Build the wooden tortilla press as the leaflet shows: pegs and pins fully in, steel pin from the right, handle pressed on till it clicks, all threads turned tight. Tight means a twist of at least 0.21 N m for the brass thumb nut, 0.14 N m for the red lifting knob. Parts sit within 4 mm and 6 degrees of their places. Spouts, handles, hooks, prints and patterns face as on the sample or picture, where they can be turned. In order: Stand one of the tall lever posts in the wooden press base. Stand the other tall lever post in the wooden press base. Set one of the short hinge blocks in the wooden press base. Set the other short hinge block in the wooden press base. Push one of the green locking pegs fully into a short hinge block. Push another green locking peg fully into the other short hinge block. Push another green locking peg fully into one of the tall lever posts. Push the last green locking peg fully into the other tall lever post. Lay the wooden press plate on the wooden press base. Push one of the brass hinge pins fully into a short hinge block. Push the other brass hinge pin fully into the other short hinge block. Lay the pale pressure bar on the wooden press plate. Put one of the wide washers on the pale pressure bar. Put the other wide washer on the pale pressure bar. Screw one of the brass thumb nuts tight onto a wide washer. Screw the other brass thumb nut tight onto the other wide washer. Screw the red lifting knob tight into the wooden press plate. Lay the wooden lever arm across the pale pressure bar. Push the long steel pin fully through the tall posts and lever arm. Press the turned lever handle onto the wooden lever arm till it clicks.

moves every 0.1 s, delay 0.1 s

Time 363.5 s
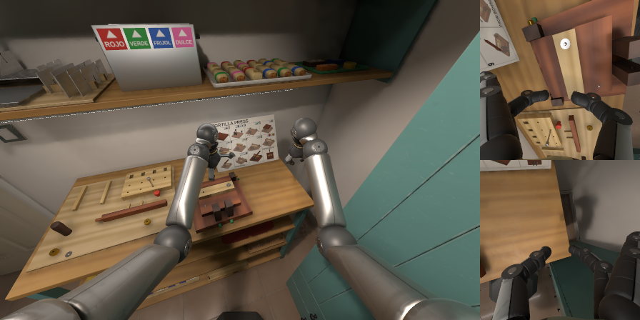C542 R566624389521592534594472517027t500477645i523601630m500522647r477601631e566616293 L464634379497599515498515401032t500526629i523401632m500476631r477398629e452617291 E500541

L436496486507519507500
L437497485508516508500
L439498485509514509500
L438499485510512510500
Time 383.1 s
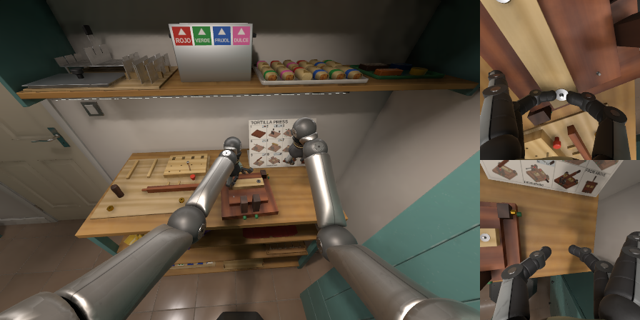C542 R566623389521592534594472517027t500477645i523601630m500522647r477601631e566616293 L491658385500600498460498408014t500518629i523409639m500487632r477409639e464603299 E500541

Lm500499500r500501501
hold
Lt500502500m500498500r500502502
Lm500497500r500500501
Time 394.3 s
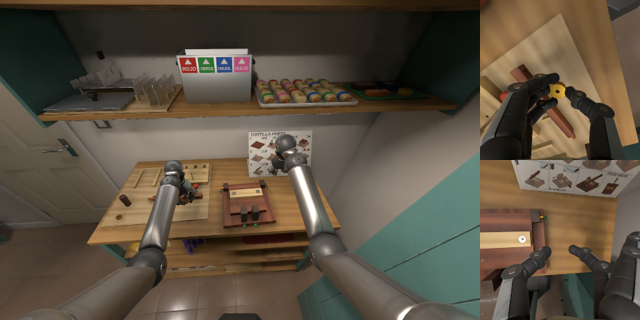C542 R546644389511594531597483516027t500477645i523601630m500522647r477601631e559621289 L430674371500600501452501412021t500516644i523490644m500478647r477490644e437626280 E500541

R471531499500501506500 L551473505500492500500t500494498m500515495r500499500
R481520498500500504500 L559484505500492500500
R492509498 L561490505499493500500t500494498m500514496
L557491505500493500500m500514496
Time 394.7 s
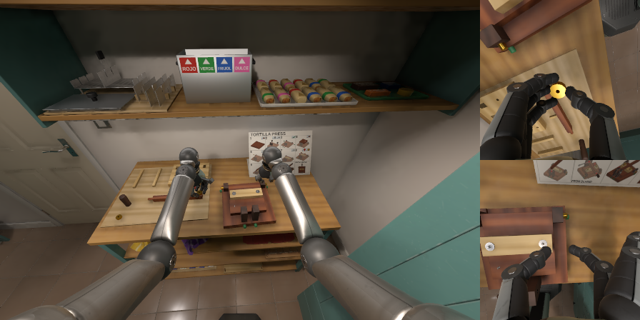C542 R533658389504595530599491514027t500477645i523601630m500522647r477601631e554622286 L450662374500600501463501407021t500517644i523489644m500478647r477490644e444623285 E500541

R500499499 L544493504500494500500t500493497
L529495502500496500500t500492497
L513497500
L503498499m500515495
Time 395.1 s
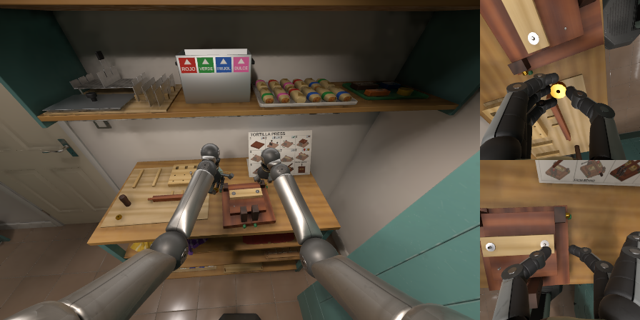C542 R532659390504595530599492514027t500477645i523601630m500522647r477601631e553622286 L469660376499600500471500404021t500517644i523489644m500479647r477489644e451619289 E500541

Lr500501500
hold
B500500499
B504499490
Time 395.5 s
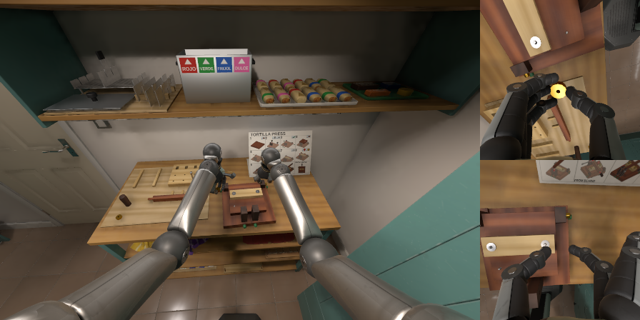C542 R532659390504595530599492514027t500477645i523601630m500522647r477601631e554622286 L471660376500600500471500404021t500517644i523489644m500479647r477490644e452619289 E500541

B510497473
B515494456
B519492444
Lt500493498r500499501 B522491439
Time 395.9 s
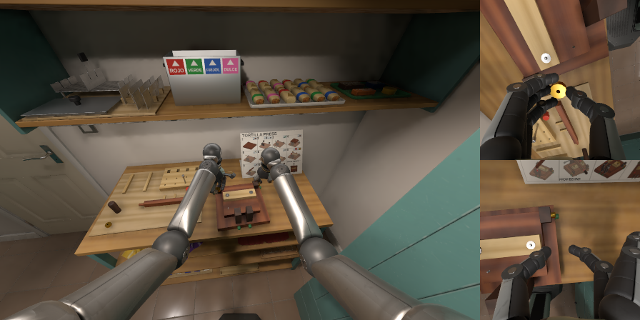C542 R533659390504595530599491514027t500477645i523601630m500522647r477601631e555622288 L471659377500600500471500404021t500517644i523489644m500479647r477490644e453619290 E500541

B522492441
Lm500514495r500499500 B518493448
Lt500493498m500512496 B512495463
Lt500494498i500499501m500511497r500499500 B506497481
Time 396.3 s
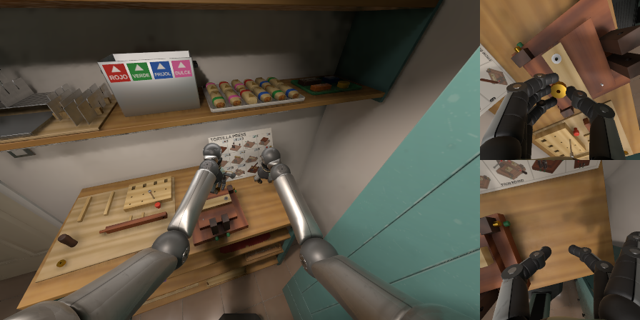C542 R532659389503595530599492514027t500477645i523601630m500522647r477601631e553622285 L470660376500600500471500404021t500518645i523489644m500479647r477489645e451618288 E500541

Lm500512496
hold
Lt500494498
Lt500495498m500511497
